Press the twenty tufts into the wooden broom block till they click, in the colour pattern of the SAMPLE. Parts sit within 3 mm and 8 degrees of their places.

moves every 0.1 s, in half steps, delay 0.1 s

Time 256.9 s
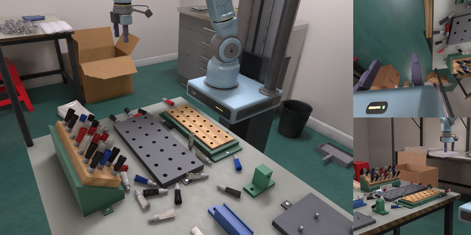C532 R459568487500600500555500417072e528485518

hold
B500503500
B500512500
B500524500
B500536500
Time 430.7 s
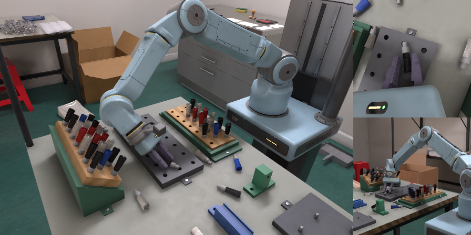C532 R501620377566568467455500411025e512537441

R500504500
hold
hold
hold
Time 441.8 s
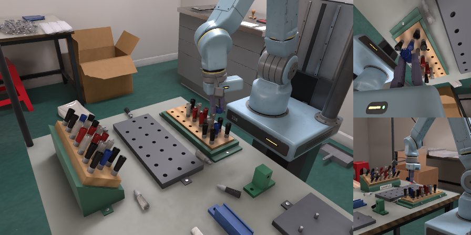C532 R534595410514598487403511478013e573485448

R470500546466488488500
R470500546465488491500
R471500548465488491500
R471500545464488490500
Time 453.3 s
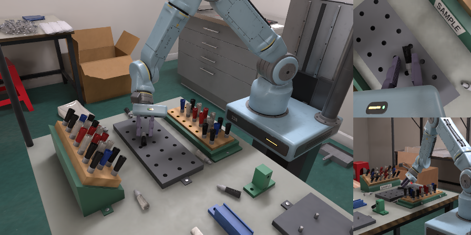C532 R480616405499572431401490491025e528511449

R500462497538502501500
R498474497538502501500
R500486497538502501500
R500498497538502501500
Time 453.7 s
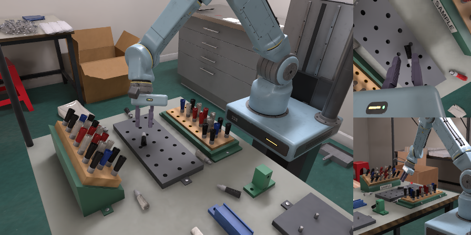C532 R480607405498587451401492490025e539505439

R500500497538502501500
R500502497540502499500
R500502497540502499500
R499502496538502501500
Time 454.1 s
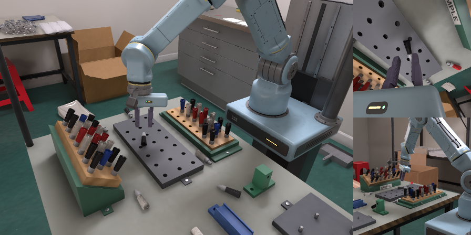C532 R480606404498598481401496489025e546507425

R499502498538502501500
R500502497538502501500
R500502497536502500500
R500502497533502500500
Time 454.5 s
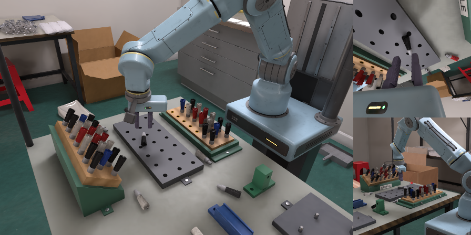C532 R480606404498600506401498490025e550514412

R500506500526502500500
R499512498518500501500
R500512500511500501500
hold
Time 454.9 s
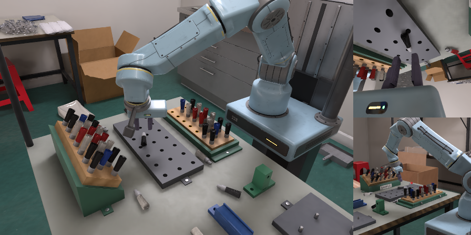C532 R480607403497596529400500491025e552521403

hold
hold
hold
R499520506
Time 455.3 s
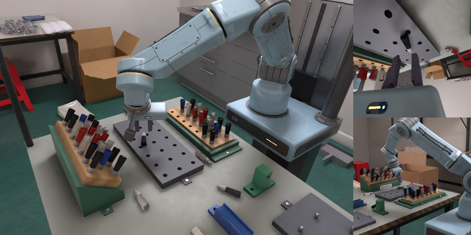C532 R480608403497595531400500491025e552522402

R499540511500498500500
R497546512
R499538511
R500532507
